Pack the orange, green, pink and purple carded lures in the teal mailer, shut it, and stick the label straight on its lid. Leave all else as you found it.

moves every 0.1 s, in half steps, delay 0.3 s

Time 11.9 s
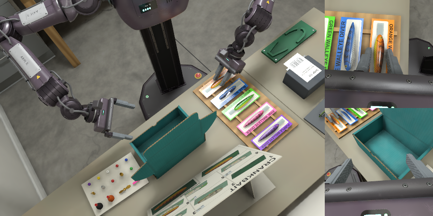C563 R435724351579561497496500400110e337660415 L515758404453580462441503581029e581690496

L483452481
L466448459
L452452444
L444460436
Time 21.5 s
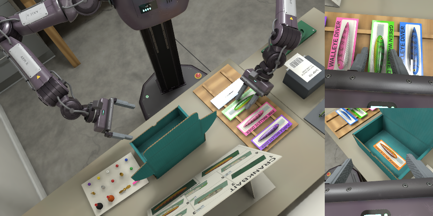C563 R435724351579561497496500400110e337660415 L536757377451577460440503580044e582691477

hold
hold
L501500503
L500490504500500500496
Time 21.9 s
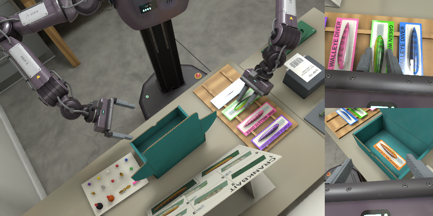C563 R435724351579561497496500400110e337660415 L536757377451577459440504580029e582691478

L498470504
L484454506
L459446511
L434446508499502502500
L417452502
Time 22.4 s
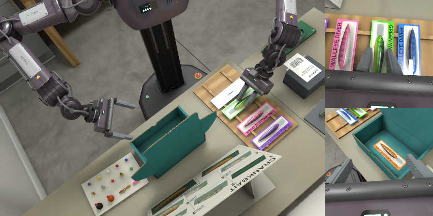C563 R435724351579561497496500400110e337660415 L535754377451577460440504580029e582690478

L410464488
L412472471
L413478460
L416482453
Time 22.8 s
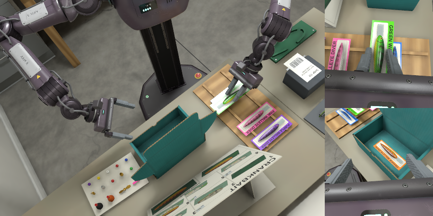C563 R435724351579561497496500400110e337660415 L522743378450577460441503580029e582690476

L419486448
L419488448
L419492448
L421494447
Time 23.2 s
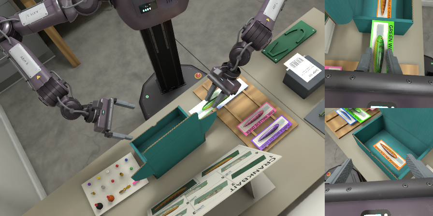C563 R435724351579561497496500400110e337660415 L503738369450577460441503581029e576697459

L421496447
L419498446
L424500446e430500438
L428502448
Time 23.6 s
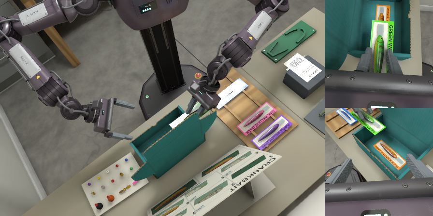C563 R435724351579561497496500400110e337660415 L484737356450577460441503581029e564699441

L438502457
L457500470
L476498484
hold
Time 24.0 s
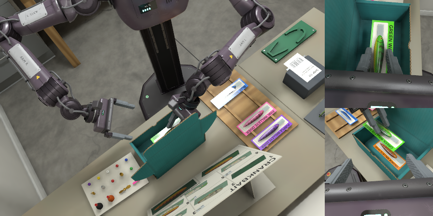C563 R435724351579561497496500400110e337659415 L466737344450577460441503581029e549699426

hold
L503498504
R501498503
L501506503
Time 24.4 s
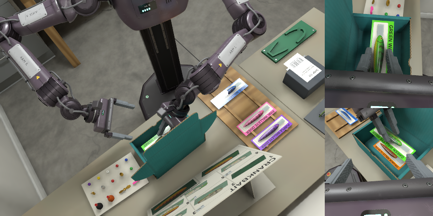C563 R435724351579561497496500400110e337659415 L460738339450577460441504581029e544697422

L501520503
L503536504
L505550504
L505556504
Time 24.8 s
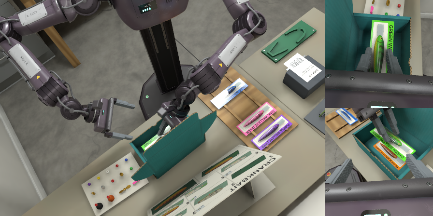C563 R435724351579561497496500400110e337659415 L460738339450577460441503581029e544698422

L505554504498500499500
L503544504
L500530504
L500516504
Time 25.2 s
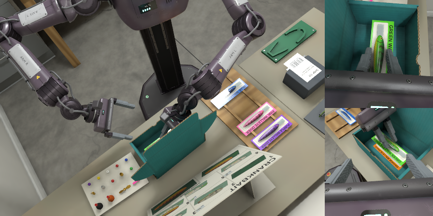C563 R435724351579561497496500400110e337660415 L460749339450577460441503581029e543701424

L501506503
hold
hold
L501500503500500500515
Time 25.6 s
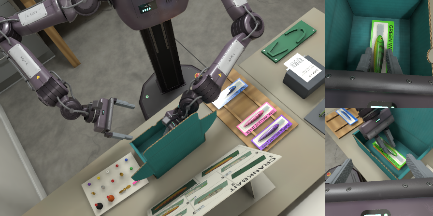C563 R435724351579561497496500400110e337659415 L460756339450577460441504581029e543704426

hold
hold
hold
hold
hold
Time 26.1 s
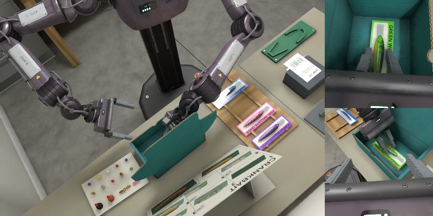C563 R435724351579561497496500400110e337660415 L460757339450577460441504581036e543704426

L503486504
L506468505
L511446510e508490497
L519428516
L537430529
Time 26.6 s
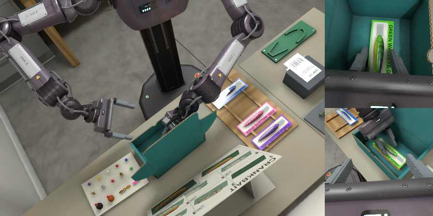C563 R435724351579561497496500400110e337660415 L460756340450577460441504581044e543703426

L558450546
L575474556
L582488561
L583496562
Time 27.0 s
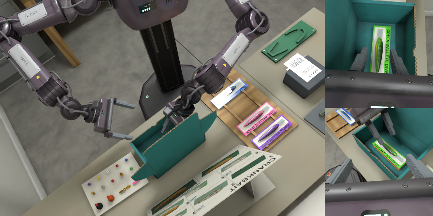C563 R435724351579561497496500400110e337659415 L465742343450577459441504580044e549700427

L582500561
L583498558499500502500
L585500554
L591502546e542486574
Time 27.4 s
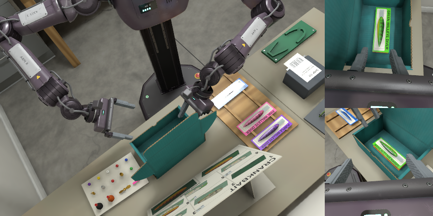C563 R435724351579561497496500400110e337659415 L483739356450577459441504580044e563700440

L594504534
L597508520
L599512506
L599514492499500502500
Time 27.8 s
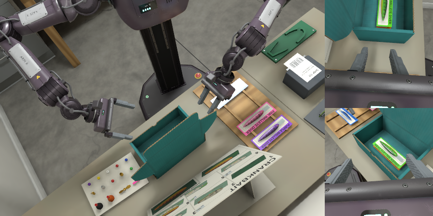C563 R435724351579561497496500400110e337660415 L502739367450576459440504580044e575697458

L595516481
L592518475
L588516473
L573514477
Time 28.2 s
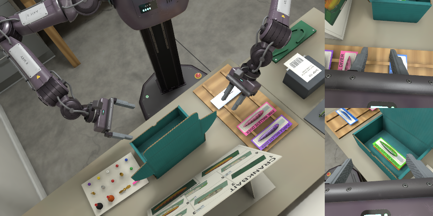C563 R435724351579561497496500400110e337660415 L524741369449576459441504580044e581692468

L554510484500500500500
L533506491
hold
hold
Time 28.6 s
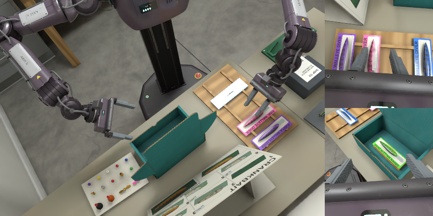C563 R436724351579561497496500400110e337660415 L543745363449575459441504580044e581690466

hold
hold
L499512502
L498526504
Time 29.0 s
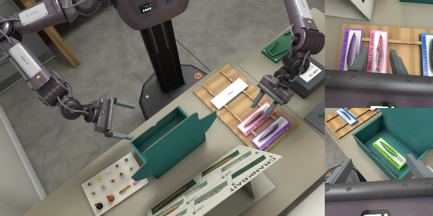C563 R435724351579561497496500400110e337660415 L547746361449575459441504580044e581690464

L497536505500498500500
L500540504
L500536504
L500526504
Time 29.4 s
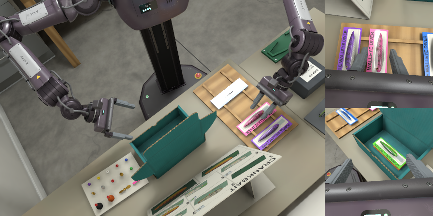C563 R435724351579561497496500400110e337660415 L547749361449576459441503580044e580691464

L501512503
L499502502
hold
hold
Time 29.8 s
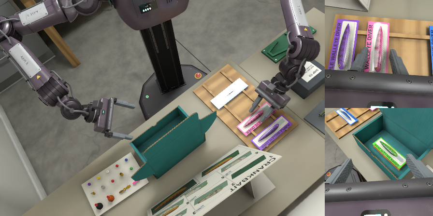C563 R435724351579561497496500400110e337660415 L547757362449576459440503580044e579693465

L499498502500500500482
hold
hold
hold
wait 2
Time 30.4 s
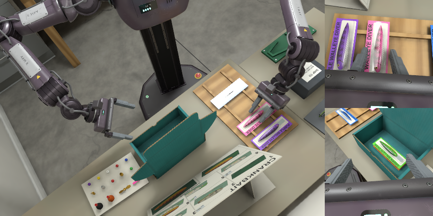C563 R435724351579561497496500400110e337660415 L547757362449576459440503580043e579693464

L501496503500500500496
L501480503
L495462506
L472454522
L446456538
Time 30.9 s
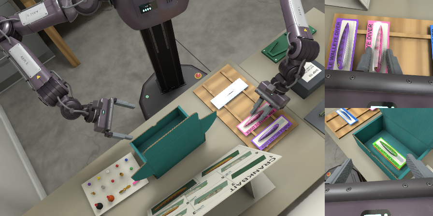C563 R435724351579561497496500400110e337660415 L547757362449576459440503580029e579693464

L430462549
L421470553499502502500
L415472543
L408474529
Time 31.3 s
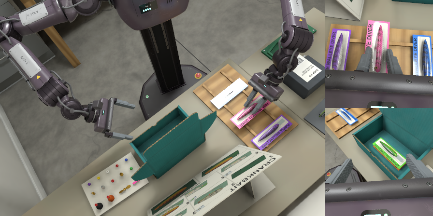C563 R435724351579561497496500400110e337660415 L538747367450576459440504580029e581691469

L406476506
L407478486
L409480467
L412484456
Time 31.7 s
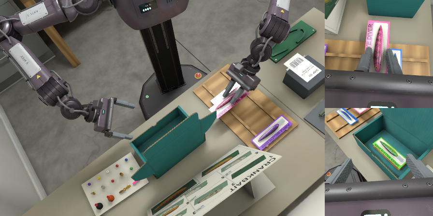C563 R435724351579561497496500400110e337660415 L519742375449575459440504580029e582691474

L418488449
L418490445
L419492446
L420494446
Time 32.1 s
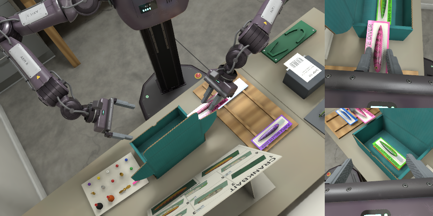C563 R435724351579561497496500400110e337660415 L499738367449575459441503580029e576697459

L419496446
L422498445
L426500447
L429502453e433496446
